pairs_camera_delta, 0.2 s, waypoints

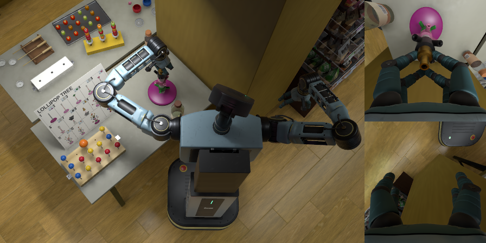R 533 -88 1834, -3 38 93, -100 -2 -2, 112, tips 19 -66 131, 19 66 131, -19 66 131, -19 -66 131. L -91 -260 1880, 9 29 95, -70 -67 27, 20, tips 19 17 130, 19 -19 131, -19 -5 125, -19 5 125. Base. Camera 1897, 3 -37 -93

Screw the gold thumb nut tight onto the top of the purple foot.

R: position x=+0 y=+0 z=+0 | L: position x=+5 y=+9 z=-4 rotation rx=-1.0 ry=+14.4 rz=+35.1 grip=-15 thumb thumb_x=+0 thumb_y=-31 thumb_z=-18 index index_x=+0 index_y=+45 index_z=-33 middle middle_x=+0 middle_y=+28 middle_z=-21 ring ring_x=+0 ring_y=-28 ring_z=-21 | base forward=+0 left=+0 turn_left=+0.0
